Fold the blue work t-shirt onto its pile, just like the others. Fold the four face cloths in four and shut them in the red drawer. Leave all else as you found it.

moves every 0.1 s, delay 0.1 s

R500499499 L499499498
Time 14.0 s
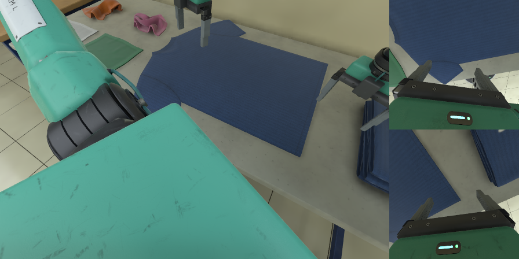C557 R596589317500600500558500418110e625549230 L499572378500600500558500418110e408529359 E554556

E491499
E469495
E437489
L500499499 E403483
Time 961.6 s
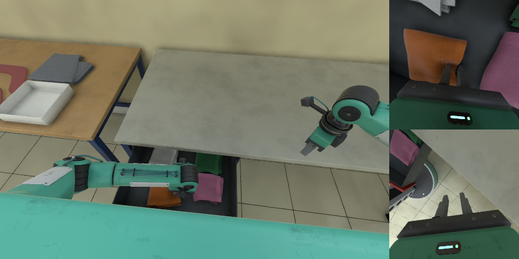C554 R594630317500600500574500567029e655584247 L479709306474596501596526495017e405632298 E506554

L494501499
L494501500500500500497
L495501500
L495501500
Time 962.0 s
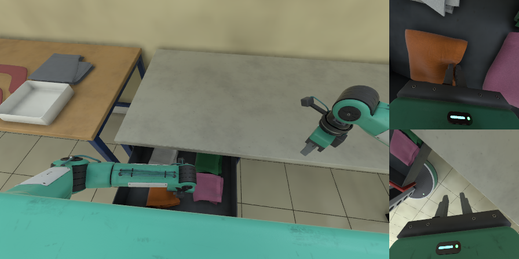C554 R594630317500600500574500567029e655584248 L477708306474596501596526495007e403631297 E506554

hold
hold
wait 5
L498500499
L497497499
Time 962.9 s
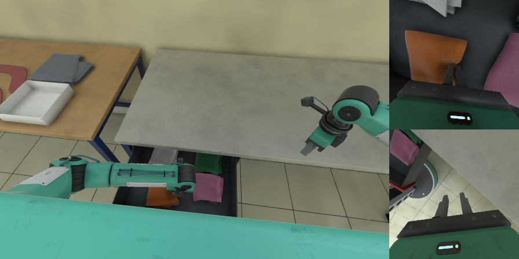C554 R594630317500600500574500567029e655584247 L477708306474596501596526495007e402631297 E506554

L497494500
L497491500500499500495
L495487500
L493483500
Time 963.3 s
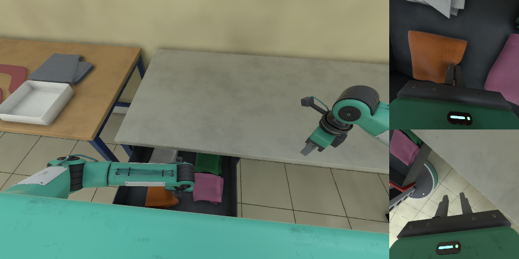C554 R594630317500600500574500567029e655584247 L476705306474596501596526496004e401630297 E506554

L490481501501500499500
L488480501
L486480501500500498500
L485481501500500497500
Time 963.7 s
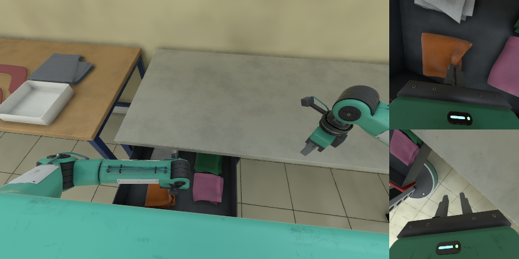C554 R594630317500600500574500567029e655584247 L471697306475597501597525496004e394626297 E506554

L482482501500499496500
L480483500500499496500e475484497
L480485500500500496500e475483497
L480487501500500496500
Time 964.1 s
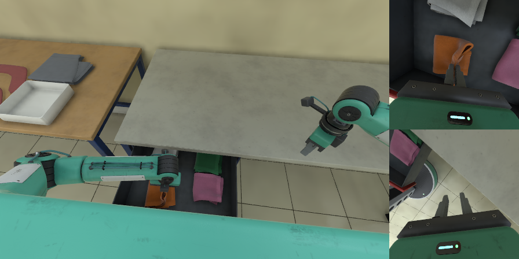C554 R594630317500600500574500567029e655584247 L464690307481598501598519496004e384620296 E506554

L480489500500500496500
L480490500500500496500
L480491500500500495500
L480492501500500495500
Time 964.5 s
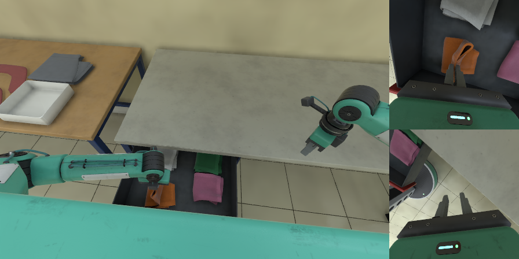C554 R594630317500600500574500567029e655584247 L457686307486599501599514496004e376615293 E506554

L481494500500500495500
L482496500500500495500
L483498500500500495500
L484500500500500496500
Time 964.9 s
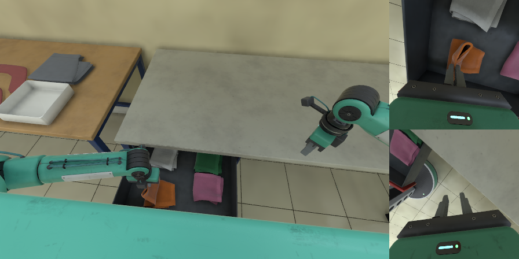C554 R594630317500600500574500567029e655584247 L448684308494600501600506496004e364607287 E506554

L486501500500500496500
L487502500500500496500
L488503500500500497500
L489504500500500497500
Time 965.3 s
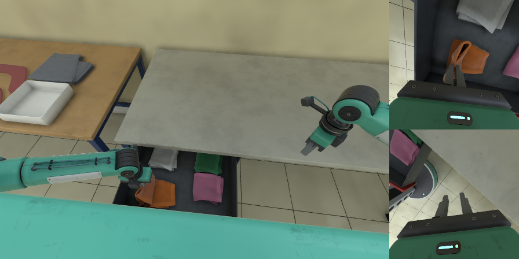C554 R594630317500600500574500567029e655584247 L443685308498600501600502496004e359602282 E506554

L493503500
hold
hold
hold
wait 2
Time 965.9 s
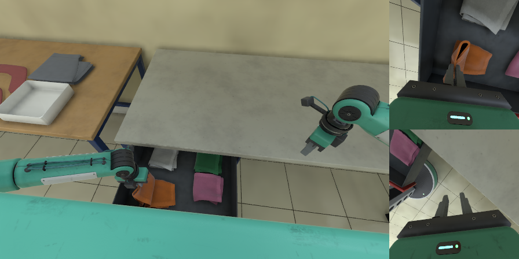C554 R594630317500600500574500567029e655584247 L441685308500600500600500496004e358601281 E506554

hold
L505499499500499502500
L509498498500499505500
L512497498500499506500
L512497498500500506500e517511516
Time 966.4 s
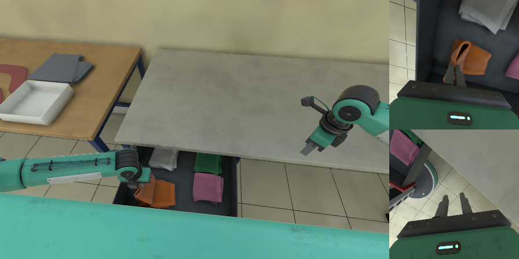C554 R595630317500600500574500567029e655584247 L444685308495600500600505497004e360603283 E506554

L512498498500499506500
L512500498500499507500
L513501498500500508500
L514502498500500510500
